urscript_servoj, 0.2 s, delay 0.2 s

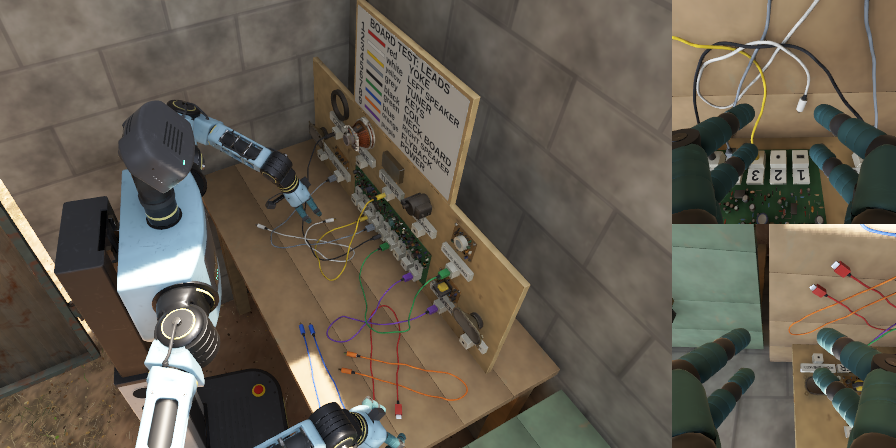R joints 98 112 -110 130 80 -47 -91, 408 -384 206, 54 20 -82, -34 94 0, 50, tips 19 -33 131, 19 33 131, -19 33 131, -19 -33 131. L joints -21 76 -3 135 42 -71 -28, 388 327 126, 38 9 -92, -22 98 0, 45, tips 19 30 131, 19 -30 131, -19 -30 131, -19 30 131. Torso joints 767. Base. Camera 218 -777 1318, 15 65 -75, 97 -22 0
servoj([1.7087, 1.9467, -1.9283, 2.2636, 1.3933, -0.8179, -1.5856]) # right
rq_move(140) # right
set_thumb([0.019, -0.033, 0.131]) # right
set_index([0.019, 0.033, 0.131]) # right
set_middle([-0.019, 0.033, 0.131]) # right
set_ring([-0.019, -0.033, 0.131]) # right
servoj([-0.3683, 1.3185, -0.0597, 2.3590, 0.7322, -1.2377, -0.4849]) # left
rq_move(153) # left
set_thumb([0.019, 0.030, 0.131]) # left
set_index([0.019, -0.030, 0.131]) # left
set_middle([-0.019, -0.030, 0.131]) # left
set_ring([-0.019, 0.030, 0.131]) # left
set_torso([0.767])
set_base([0.000, 0.000, 0.0000])

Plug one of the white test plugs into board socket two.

servoj([1.7098, 1.9448, -1.9260, 2.2635, 1.3931, -0.8214, -1.5831]) # right
set_thumb([0.019, -0.033, 0.132]) # right
set_middle([-0.019, 0.034, 0.131]) # right
set_ring([-0.019, -0.034, 0.131]) # right
servoj([-0.8661, 1.1960, 0.3666, 2.3340, 0.7225, -1.0574, -0.8019]) # left
set_base([0.000, 0.000, -0.0001])
